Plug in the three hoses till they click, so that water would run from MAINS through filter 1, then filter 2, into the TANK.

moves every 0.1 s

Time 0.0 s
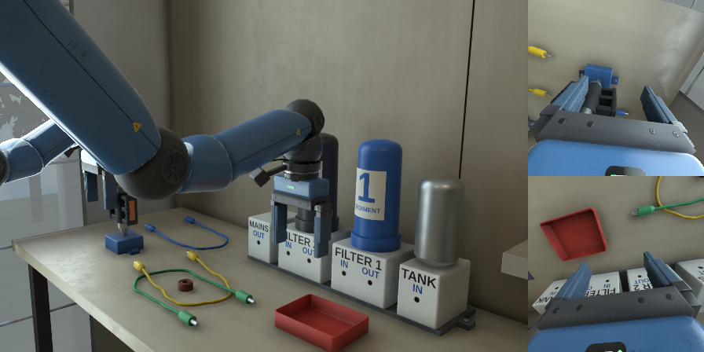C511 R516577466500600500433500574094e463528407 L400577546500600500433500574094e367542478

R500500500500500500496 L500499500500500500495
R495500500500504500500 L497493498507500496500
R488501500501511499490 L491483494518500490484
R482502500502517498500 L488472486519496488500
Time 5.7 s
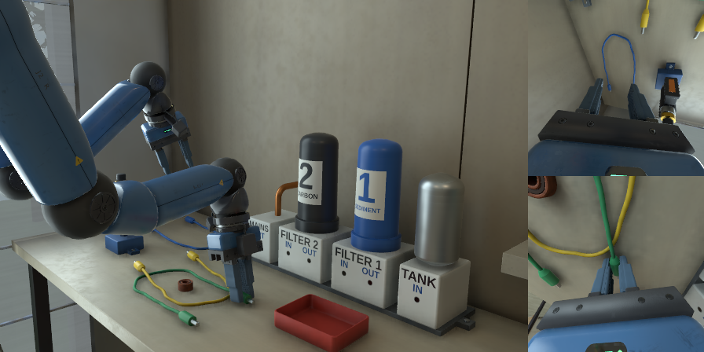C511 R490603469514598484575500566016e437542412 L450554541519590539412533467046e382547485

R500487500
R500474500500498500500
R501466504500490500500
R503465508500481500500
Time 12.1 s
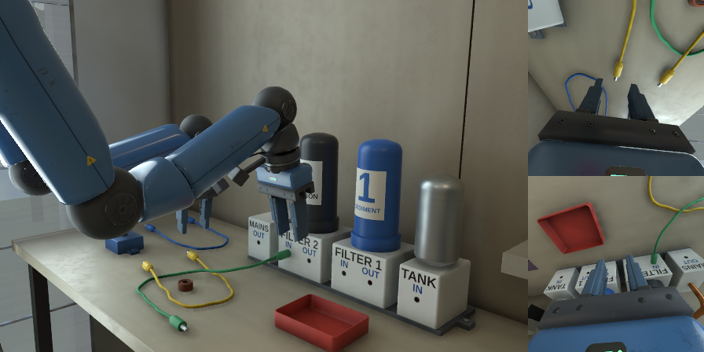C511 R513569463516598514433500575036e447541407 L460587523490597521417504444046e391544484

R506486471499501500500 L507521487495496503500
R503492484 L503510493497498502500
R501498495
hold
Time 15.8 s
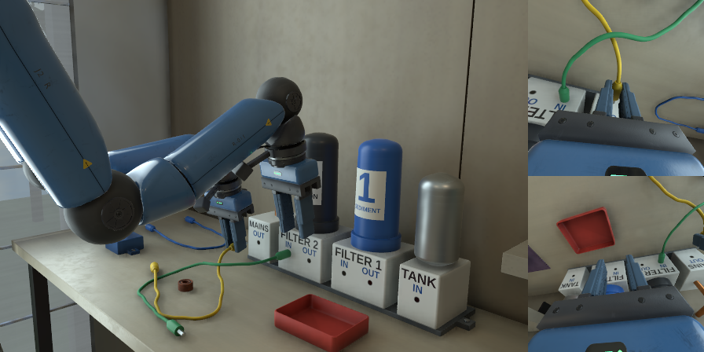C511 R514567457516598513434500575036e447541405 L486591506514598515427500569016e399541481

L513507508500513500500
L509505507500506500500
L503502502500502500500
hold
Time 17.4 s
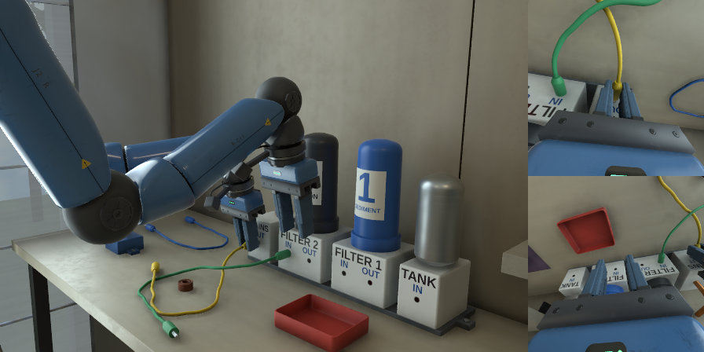C511 R514566457516598513434500575036e447541405 L492593513515598513434500575016e406537485

hold
hold
hold
L507499507
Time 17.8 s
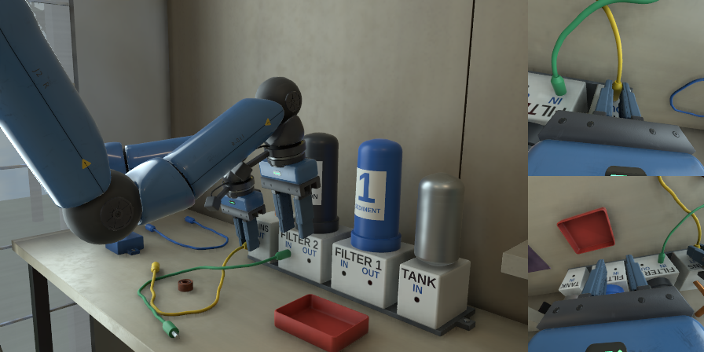C511 R514566457516598513434500575036e447541405 L493593514516598513434500575016e406536485

L511499511
L513499513501500498500
L515499515502500497500
L514499513
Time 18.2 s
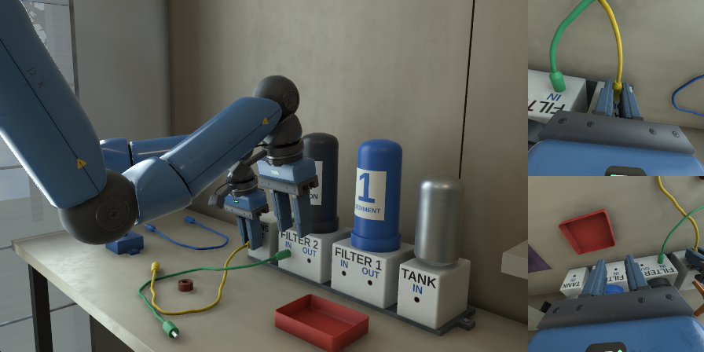C511 R513566456516598514434500575036e447541405 L494593515515598512434501575016e410534487

hold
L513499513
L512499512
L508499508
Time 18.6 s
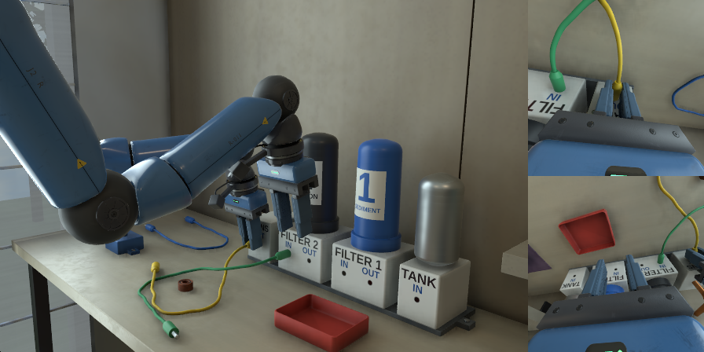C511 R514566456516598514434500575036e447541405 L494593515515598512434501575016e410534487

L503499503502500498500
L499499500501500499500
L497499498
hold
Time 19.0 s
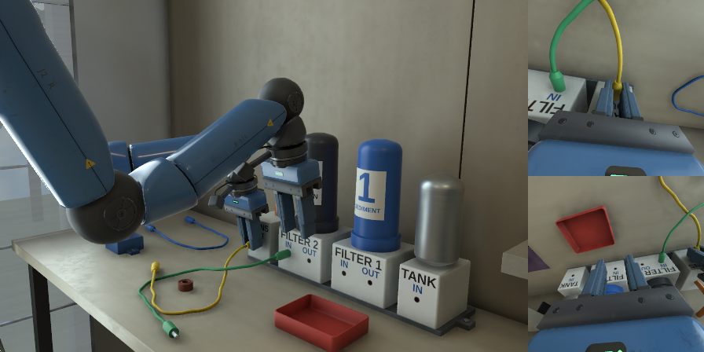C511 R515567458515598513434500575036e448541405 L494593515515598513434501575016e408536486

hold
L497499499500500500520
hold
L497499498
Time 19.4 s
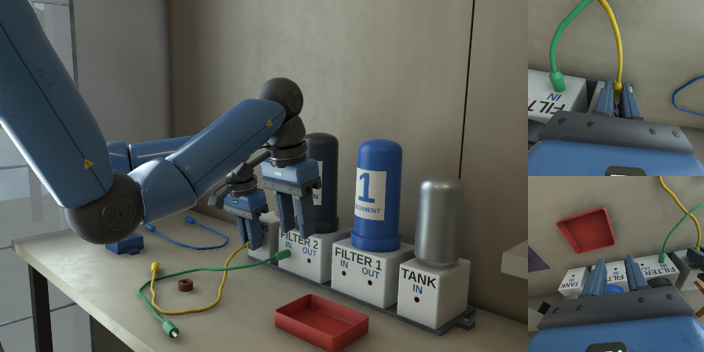C511 R515567458516598513434500575036e448541405 L494593515516598513434501575016e408536486

hold
hold
hold
R498501501500499500500 L500498499
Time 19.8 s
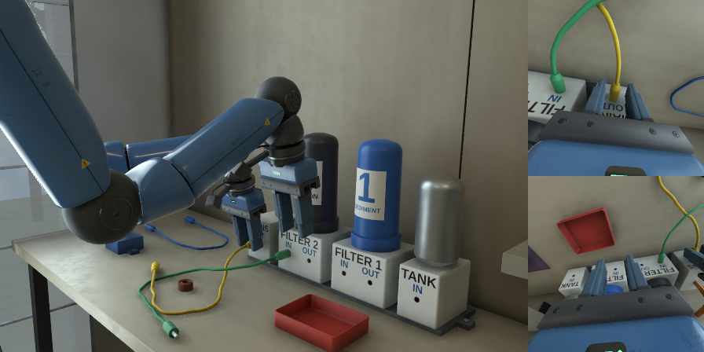C511 R514566457516598513434500575036e447541405 L493593514516598513434501575036e407536486

R488504507500495500500 L496489497
R476508514500491500503 L491480497500498500500
R464511521500487500500 L481477508500491499500
R455513525500484500500 L472478521499483498503
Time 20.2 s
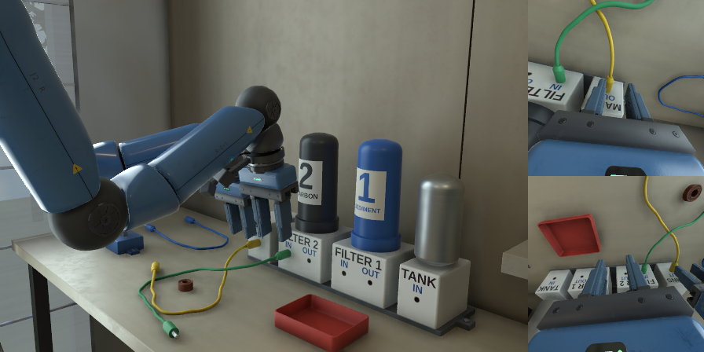C511 R502571465513598515423500564039e442543404 L488584516515598514427502568036e404538485

R452514526500482500500 L469483532499478497500
R453515526500482500500 L469488537499476497504
R454516527501482500500 L469491539500475498500
R454516526501482500503 L469490539500475498500
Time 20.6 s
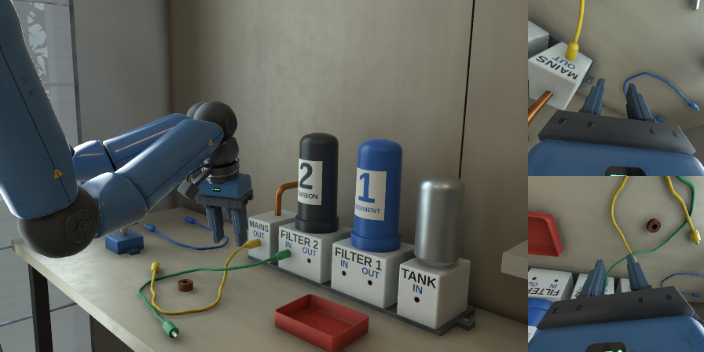C511 R482578477509598519408501540042e433546404 L474579533514597519407506537040e396541489

R454515526500483501500 L469490538500475497500
R453515526500483501500 L469490538501475497500
R453515526501483500500 L468489539501475498503
R453515526501483500503 L468489539501476498504
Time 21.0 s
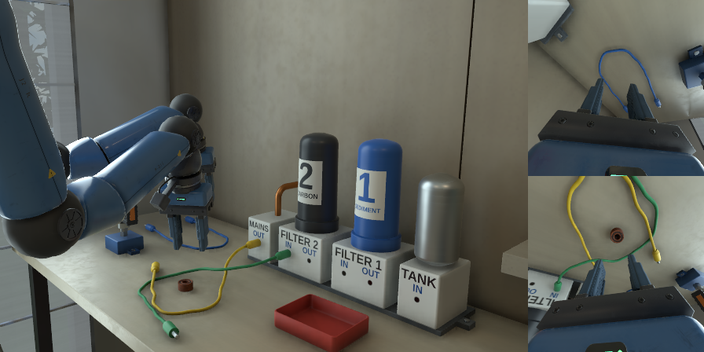C511 R461585489504598521401501515045e428546405 L460574550510597524401510499044e392542493

R453514526500482501500 L468490539502476498500
R455514525500483501500 L469490539502475498500
R464512520501486500500 L469489538502475498500
R474508514501490500500 L470490536503477498500
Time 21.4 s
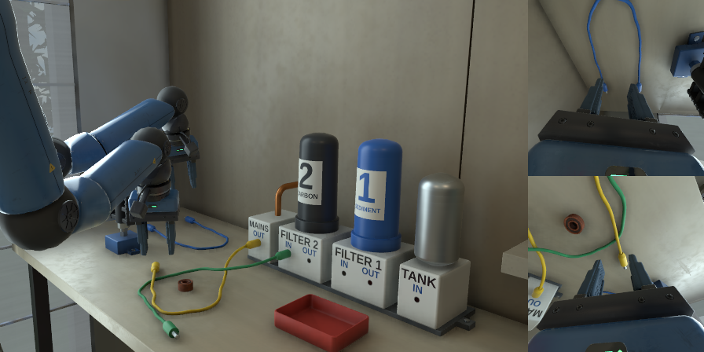C511 R443590499499598521400501491045e424545409 L446570568504596529408514463044e390541499

R486504507500495501500 L475492529502481498503
R496501502 L482494520502487499500
L491496510501493500500
hold
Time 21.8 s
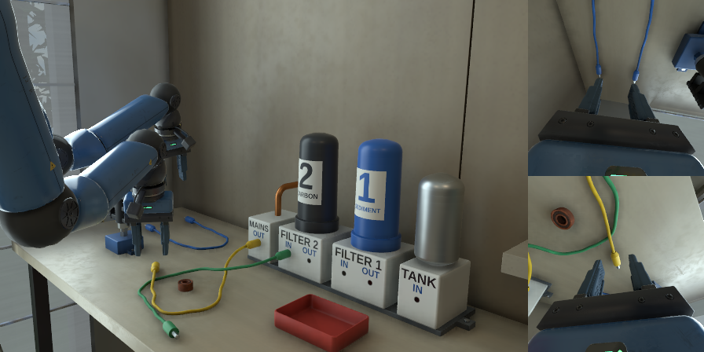C511 R441591500498598521401500489045e424545411 L440568575500595531416517448047e389540503

hold
hold
R499507505500498500500 L500500500
R499514510500497499495
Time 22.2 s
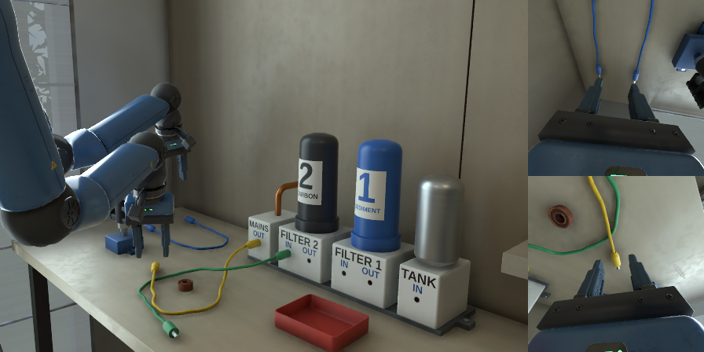C511 R441593501497598521401500487045e424544412 L440568575500595531416516448047e389540503

R500520511500497499500
R500522510500497500493
R500520506
R500515503
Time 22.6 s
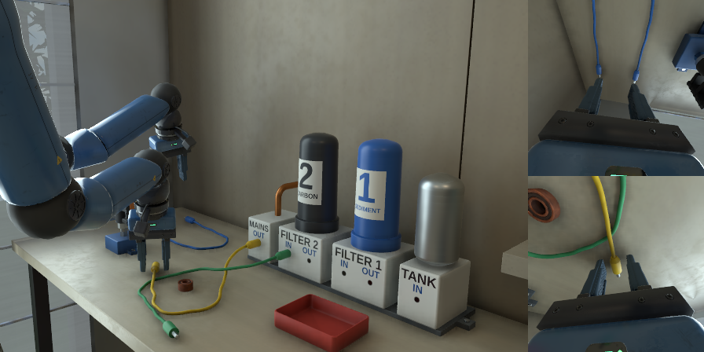C511 R441602505497598520401500484038e425543415 L440568575500595531416516448047e389540503

R500507501
hold
hold
R500500500500500500462
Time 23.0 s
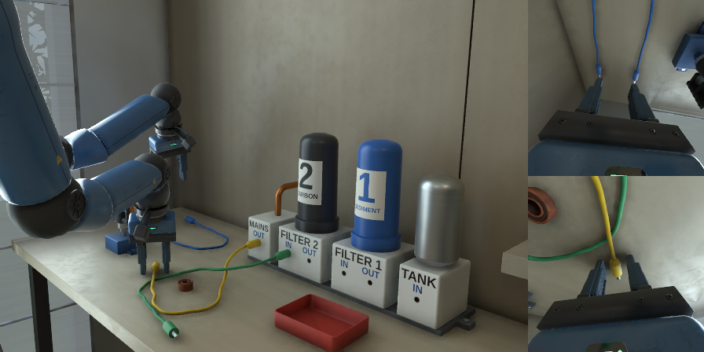C511 R441603505497598520401500484031e425543415 L440568575500595531416516448047e389540503

R500500500
hold
hold
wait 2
R500486500
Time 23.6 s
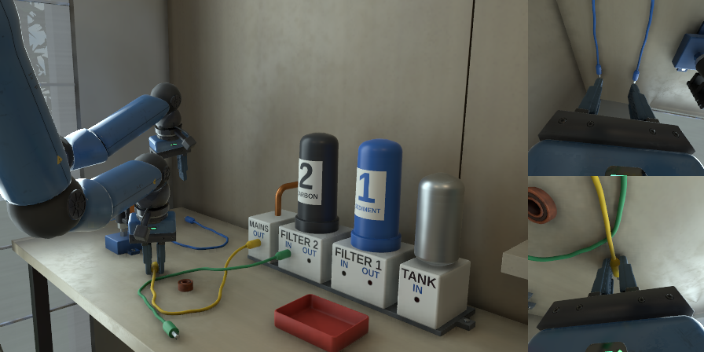C511 R441604505497598520401500484016e425543415 L440568575500595531416516448047e389540503

R502471499500501500500
R511462494500508500500
R521460489500516500500
R531463484500523500500
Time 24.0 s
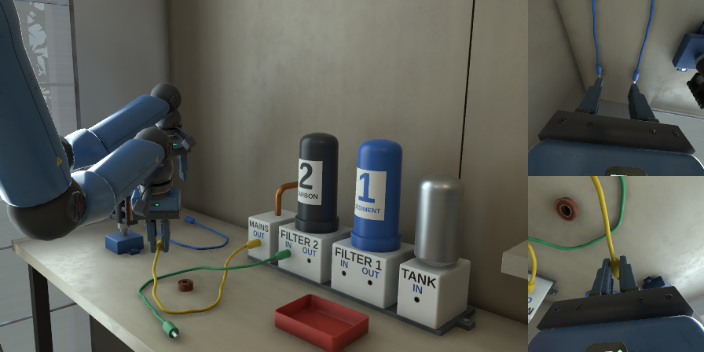C511 R446588503500598521400500496016e425543414 L440568575500595531416516448047e389540503

R538469479499528500500
R542474477499529500500
R544478477500528500500
R545482476500524500500
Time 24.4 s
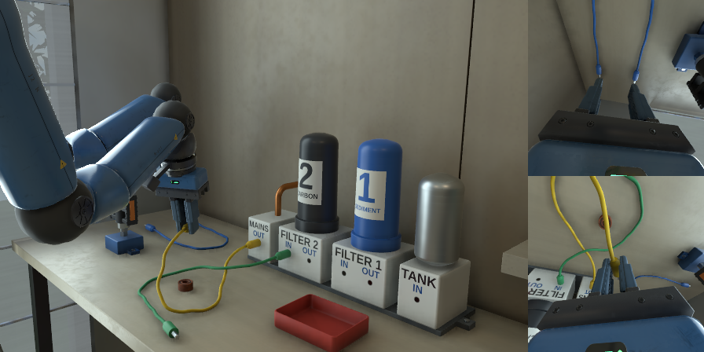C511 R464576493508598520407500538016e429544412 L440568575500595531416516448047e389540503

R546486476499520500500
R547492476499516500500
R548497476500512499500
R547502476500509499500
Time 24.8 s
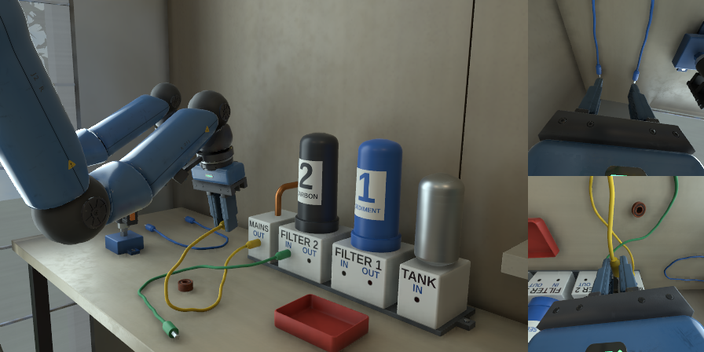C511 R484572482512598517420500560016e436543410 L440568575500595531416516448047e389540503

R547505476500508500500
R547509476500507500500
R546513476499506499500
R545516477499506499500
